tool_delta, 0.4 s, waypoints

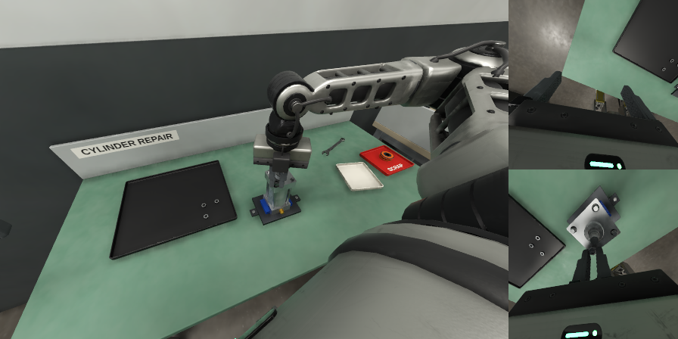R 56 317 276, 0 100 0, 99 0 -13, 12. L -409 225 77, 0 100 0, 84 0 54, 110. Base. Head -33 45. Camera 477, 0 71 71, 100 0 0

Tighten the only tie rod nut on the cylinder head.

R502496500500500604488 L500500500 B500500500 E500500
